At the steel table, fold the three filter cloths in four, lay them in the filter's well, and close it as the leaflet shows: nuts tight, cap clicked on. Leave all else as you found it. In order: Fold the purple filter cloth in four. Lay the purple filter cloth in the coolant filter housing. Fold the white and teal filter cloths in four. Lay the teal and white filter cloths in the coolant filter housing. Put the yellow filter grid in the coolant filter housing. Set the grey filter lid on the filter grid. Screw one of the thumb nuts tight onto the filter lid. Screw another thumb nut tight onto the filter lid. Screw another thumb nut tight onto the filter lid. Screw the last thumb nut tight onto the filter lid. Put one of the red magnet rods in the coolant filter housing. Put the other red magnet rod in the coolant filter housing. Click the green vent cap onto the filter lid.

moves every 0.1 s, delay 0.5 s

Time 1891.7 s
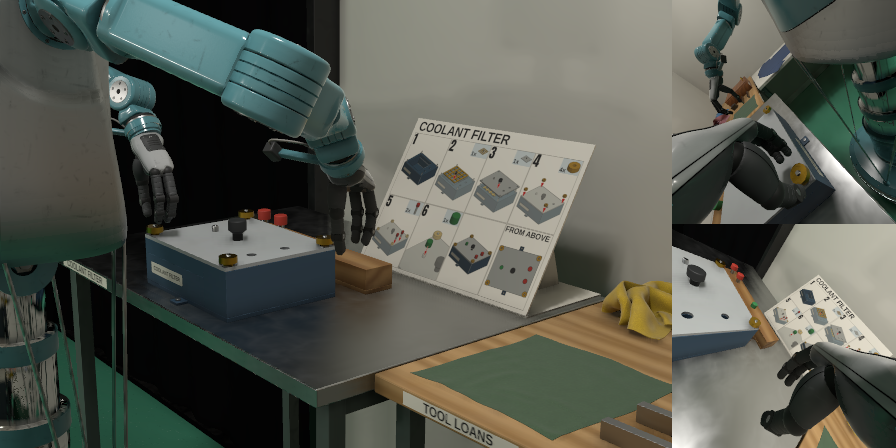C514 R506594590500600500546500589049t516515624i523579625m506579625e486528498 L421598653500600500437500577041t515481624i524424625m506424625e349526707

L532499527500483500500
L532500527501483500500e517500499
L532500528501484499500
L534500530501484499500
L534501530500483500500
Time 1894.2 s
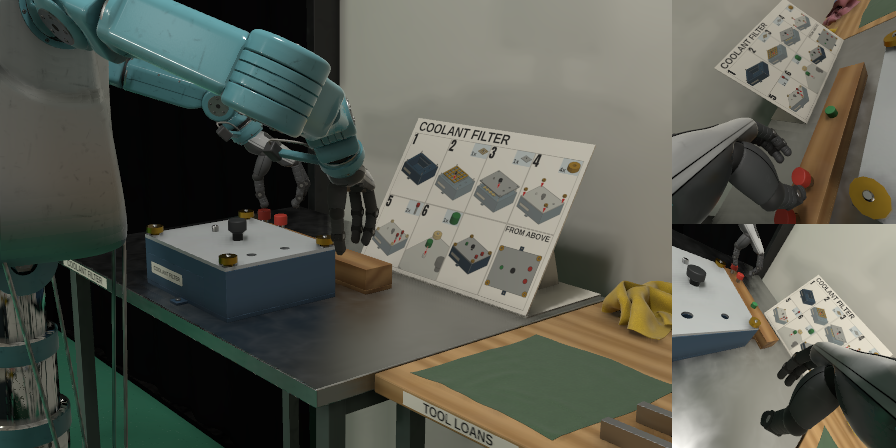C514 R506594590500600500546500589049t516515624i523579625m506579625e486528498 L472604699500600500401500486044t515483624i524423625m507423625e379534698

L499515499t500498500i500501500m500501500
L500512500t500494499i500503499m500503499
L500509500t500502500i500501500m500501500
L500507500
L500504500i500499501
Lm500499500
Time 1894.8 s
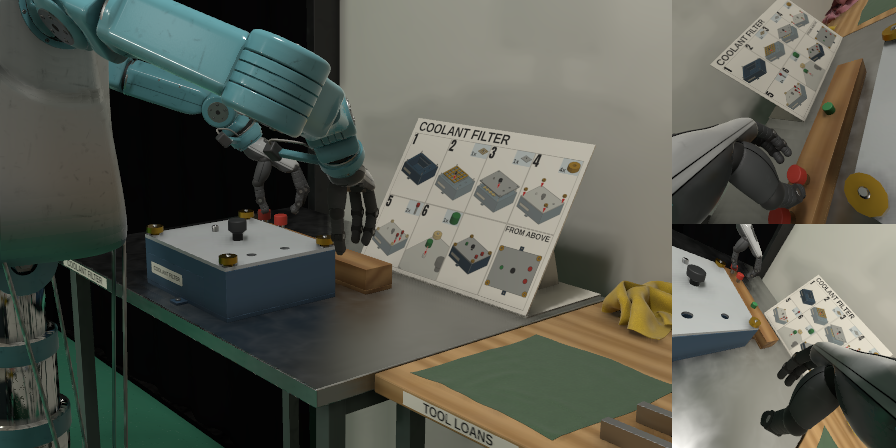C514 R506594590500600500546500589049t516515624i523579625m506579625e486528498 L472607699500600500401500486039t515480624i524425625m506425625e380535698

hold
Lt500499500i500501500m500501500
Lm500501500
Lt500495500i500507500m500505500
Lt500490500i500512500m500510500
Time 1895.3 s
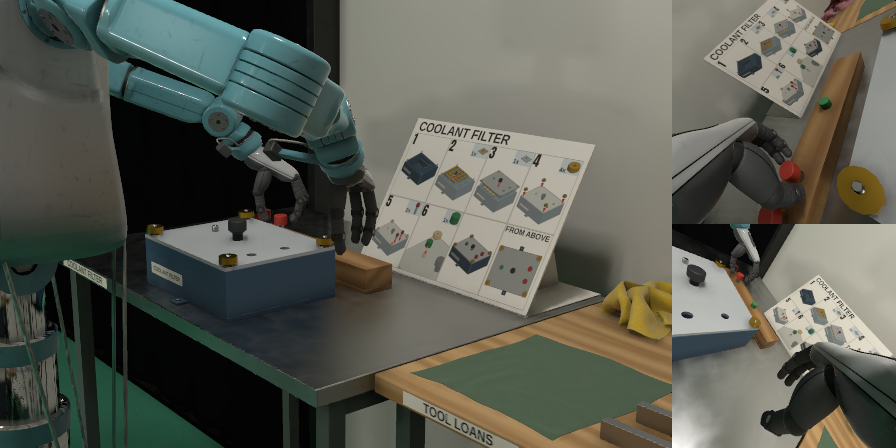C514 R506594590500600500546500589049t516515624i523579625m506579625e486528498 L472611699500600500401500486040t515481624i524425626m506425625e380537696

Lt500489500i500512500m500512500
Lt500491500i500507499m500505500
Lt499500500i500503499m500502500
Lt500493498i499505499m500504498
Lt501484494i498509497m499509496
Lt502483494
Lt502483494i499509497m499510496
Lt502484495
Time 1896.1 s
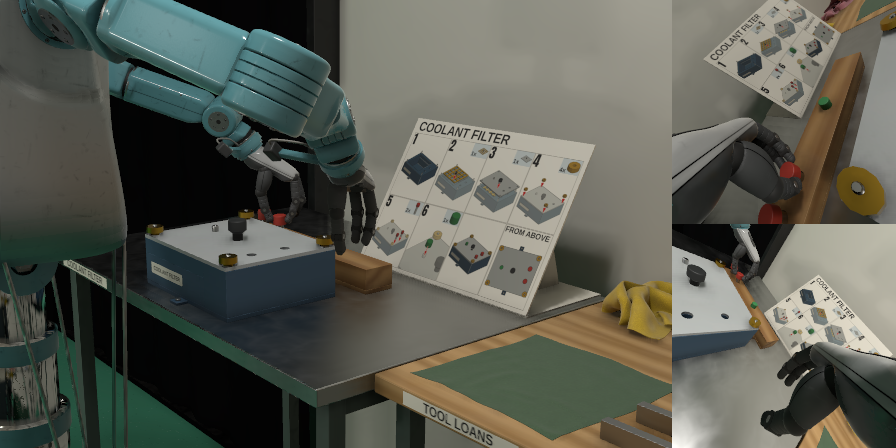C514 R506594590500600500546500589049t516515624i523579625m506579625e486528498 L472611699500600500401500486020t515472625i524438626m507435626e380537696

hold
hold
hold
L500498500
L500496500
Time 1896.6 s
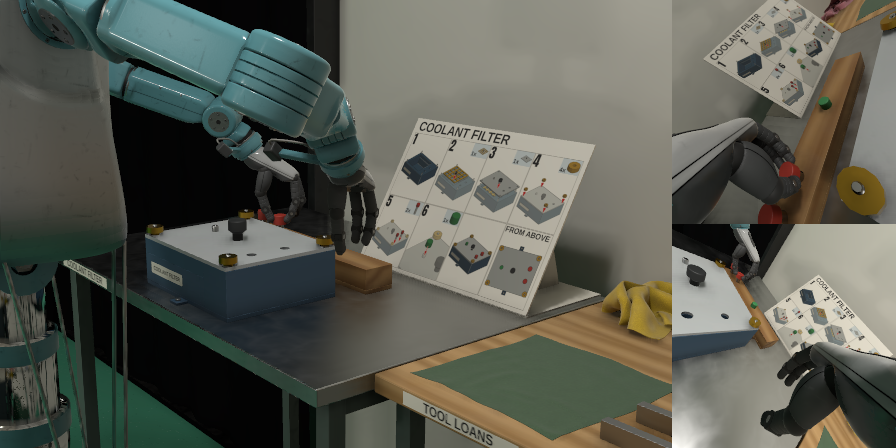C514 R506594590500600500546500589049t516515624i523579625m506579625e486528498 L472611699500600500401500486017t515470623i524439625m506436625e380537696

L500493500
L500492500
L500490501
L500488500
L500487500t501481494i498509497m500511496
L500486500t501479493i497510497m500512495
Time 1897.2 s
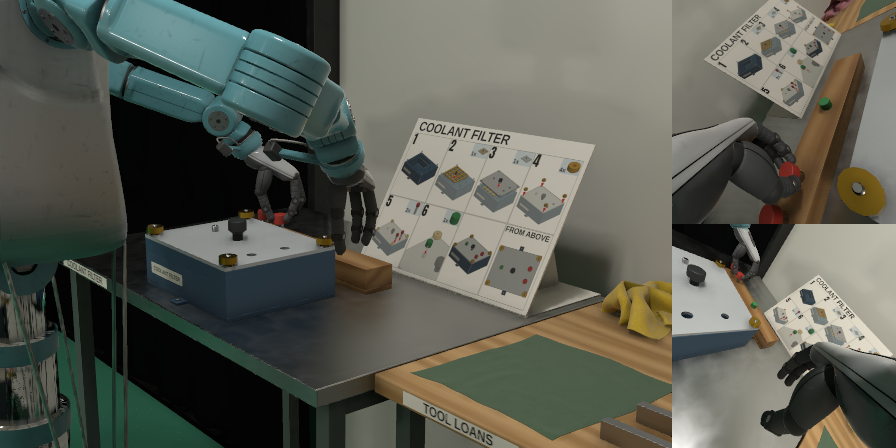C514 R506594590500600500546500589049t516515624i523579625m506579625e486528498 L472611699500600500401500486016t516470624i525440625m505436625e380537696

L500485500499499500500t501478492i497511496m500513495
L500485500
L500485500500500500500t502479493i498510496m500512495
L500486500e499490504
L500492500t501481494i498509497m500511495
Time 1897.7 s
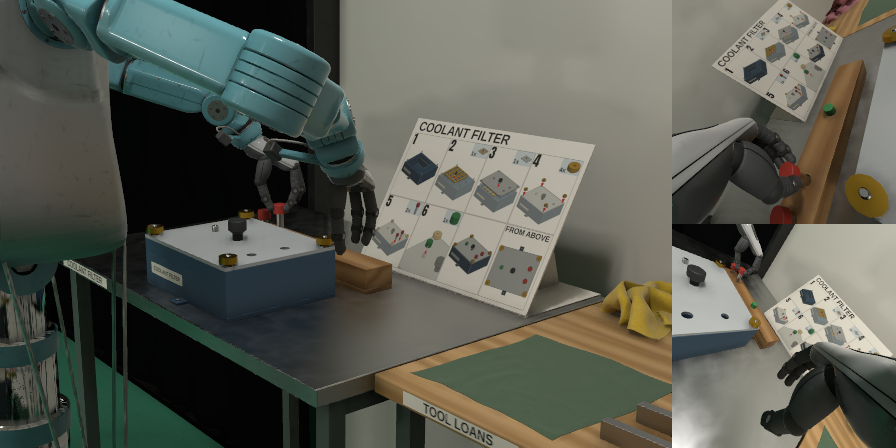C514 R506594590500600500546500589049t516515624i523579625m506579625e486528498 L472606699500600500401500486016t516470624i525440625m505436625e379535698

L500497500
hold
Lm500511496
L500498500t501482494i499508497
L500491499
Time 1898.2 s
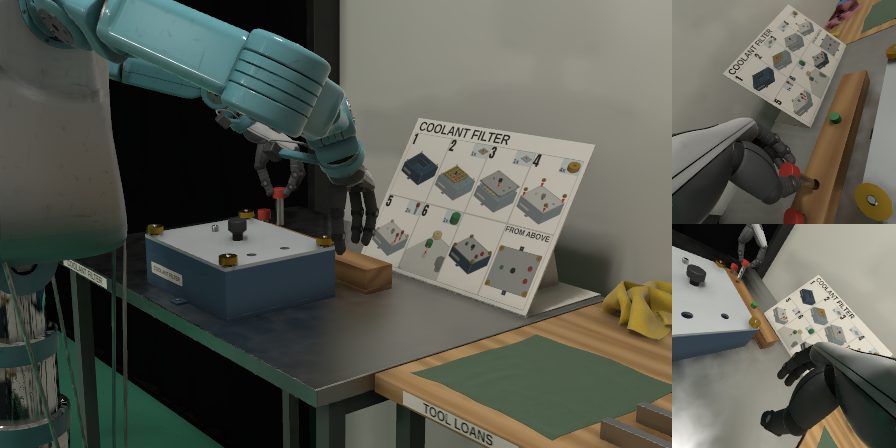C514 R506594590500600500546500589049t516515624i523579625m506579625e486528498 L472597699500600500401500485016t515470624i524440625m506437625e378531700

L500484499
L500481497
L501482495
L501484490
L501486485
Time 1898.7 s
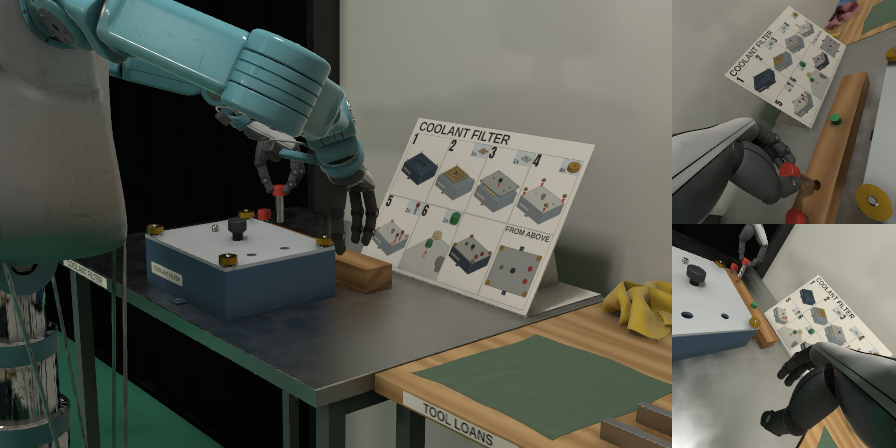C514 R506594590500600500546500589049t516515624i523579625m506579625e486528498 L472596699500600500401500485016t515470624i524440625m506436625e378530700

L502488478
L502489471t501483495
L502491467
L503494466
L503497464i498507498e512500495
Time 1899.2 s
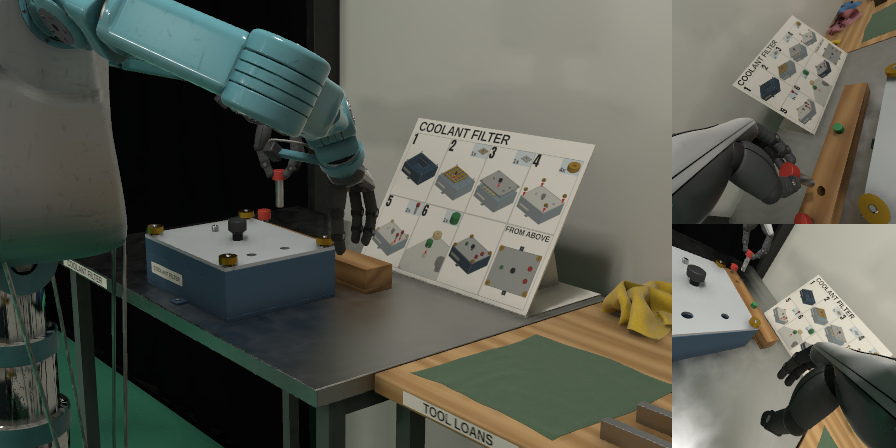C514 R506594590500600500546500589049t516515624i523579625m506579625e486528498 L472588696500600500401500485016t515470624i524441625m506436625e377527702

L503499462e514501493
L503500459e516504490
L503500455e519506487
L504500452e521507485
L504500453e523506483
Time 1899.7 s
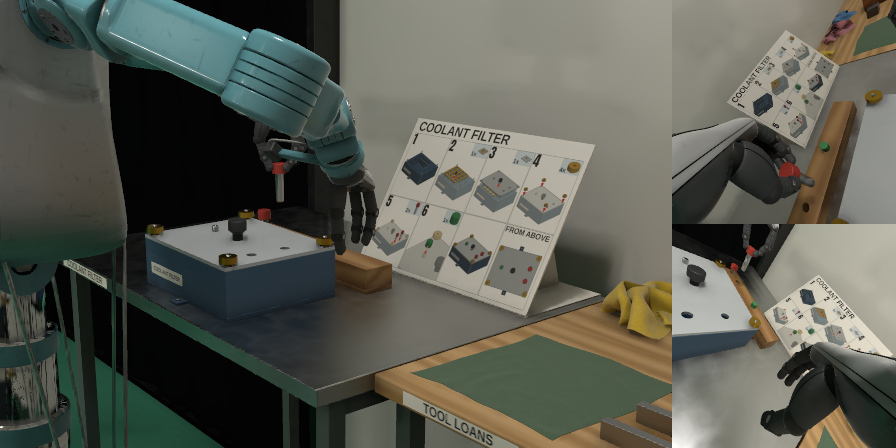C514 R506594590500600500546500589049t516515624i523579625m506579625e486528498 L474582681500600500401500485016t515470624i524441625m506437625e380526700

L504500455t501484495m500510496e522505482
L503500459
L503500465i498507498
L503500471
L503501477
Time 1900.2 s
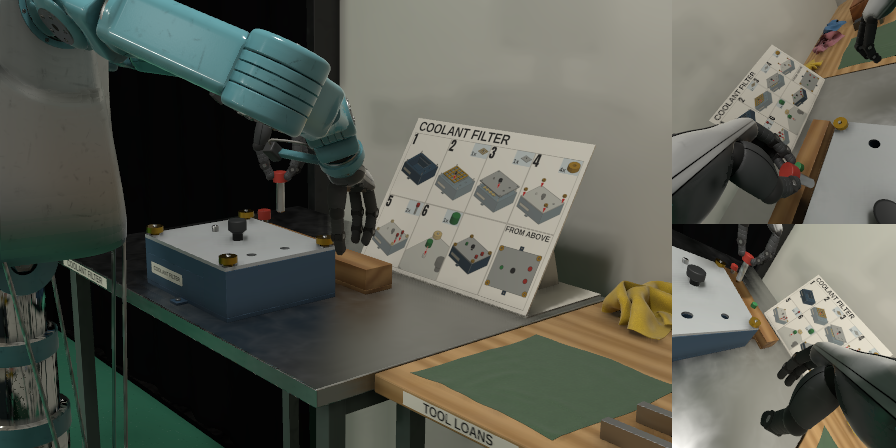C514 R506594590500600500546500589049t516515624i523579625m506579625e486528498 L476582659500600500401500485016t515470624i524440625m506437625e390528695

L502502482
L502504485
L502506487
L502506490
L501506493
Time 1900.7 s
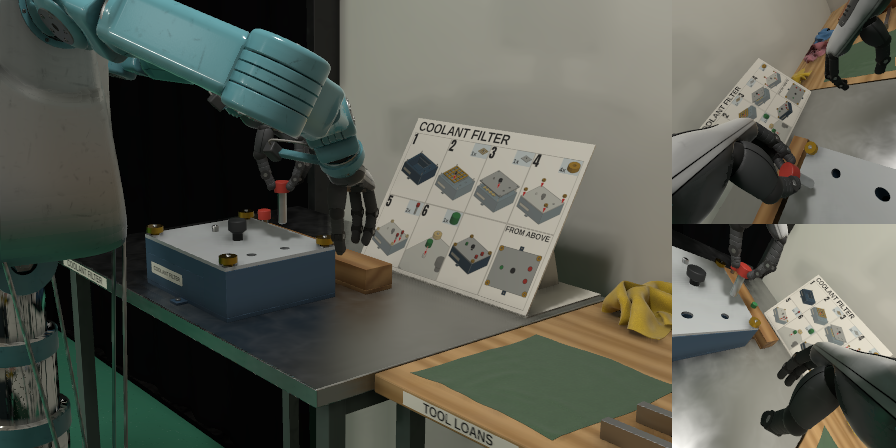C514 R506594590500600500546500589049t516515624i523579625m506579625e486527498 L478582638500600500401500485016t515470624i524440625m506437625e400531685

L500506496
L500506498
L500504499t501485496i499507498
L500503500
L500502500
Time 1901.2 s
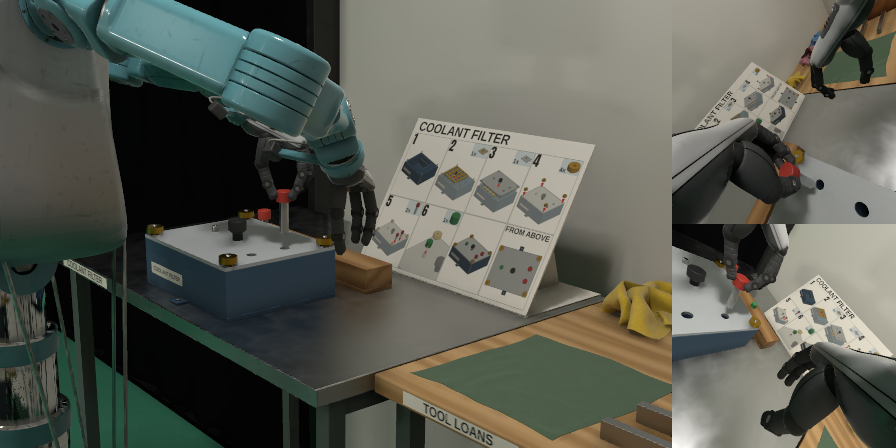C514 R506594590500600500546500589049t516515624i523579625m506579625e486527498 L479585630500600500401500485016t515470624i523440625m506437625e404534680

hold
hold
L500500500t501486496i499505498m501509496
Lt501487496
Lm500508496
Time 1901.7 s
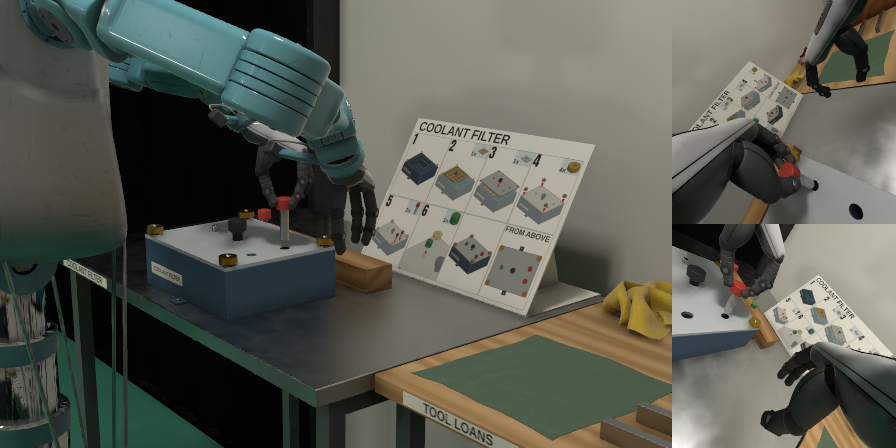C514 R506594590500600500546500589049t516515624i523579625m506579625e486527498 L479587629500600500401500485017t515470624i524440625m506437625e404535679

L500500500
L500503500t501485496
L500505500t501484495i498507498m500510496
L500506500t501483495
L500505500e501499500
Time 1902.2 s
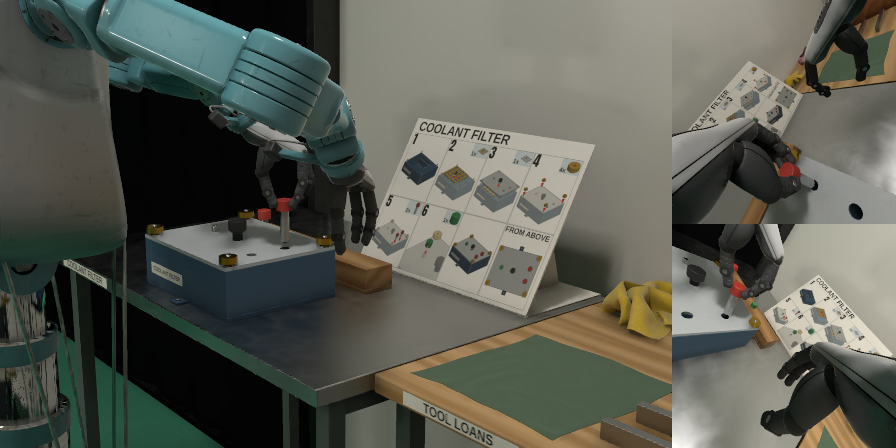C514 R506594590500600500546500589049t516515624i523579625m506579625e486527498 L479588629500600500401500485017t515471624i524440625m507437625e404535679

L500504500
L500503500
L500503500
L500503500
L500503500
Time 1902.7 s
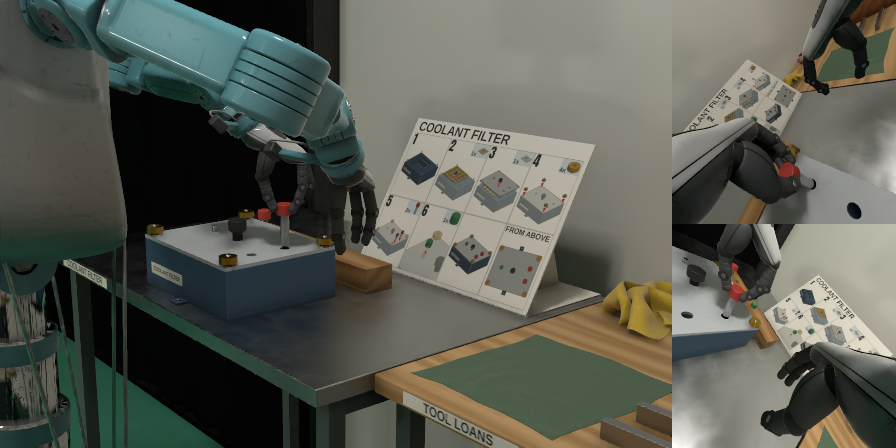C514 R506594590500600500546500589049t516515624i523579625m506579625e486527498 L479590629500600500401500485017t515470624i524440625m506437625e404536679

L500503500
hold
hold
hold
L500502500
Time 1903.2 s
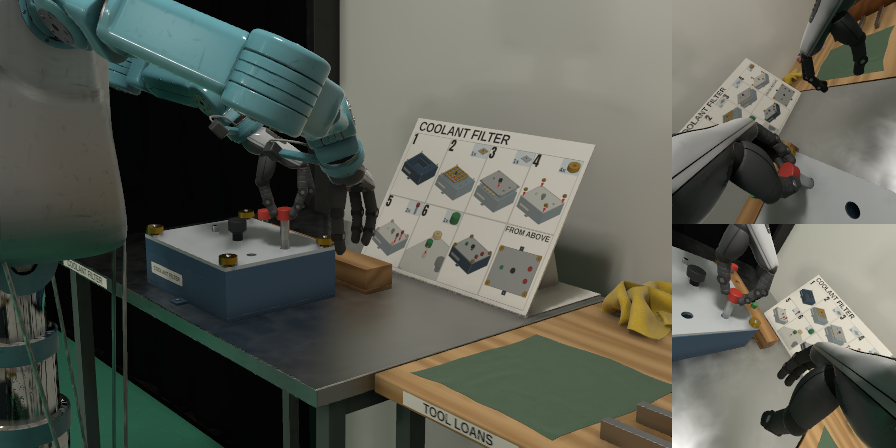C514 R506594590500600500546500589049t516515624i523579625m506579625e486528498 L479592629500600500401500485017t515470624i524440625m506436625e404537679

L500505500
L500507500
L500507500
L500507500
L500507500
L500508500
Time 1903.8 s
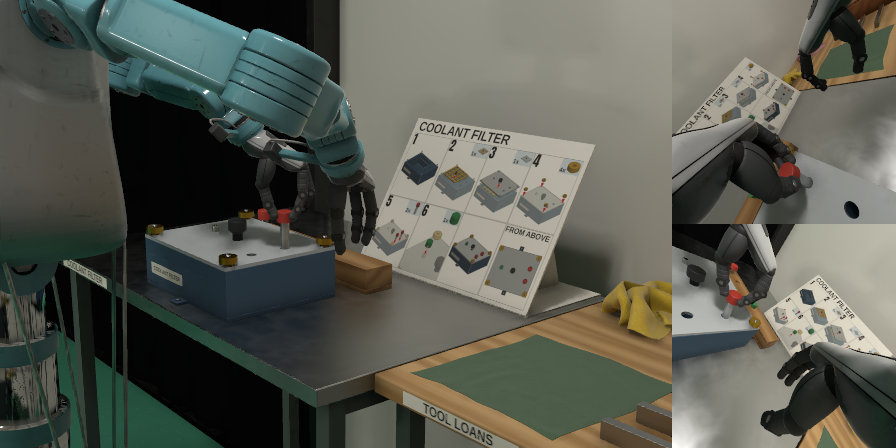C514 R506594590500600500546500589049t516515624i523579625m506579625e486528498 L479593629500600500401500485017t515470624i524440625m506436625e404537678

L500508500
L500508500
L500507500
L500506500
L500505500
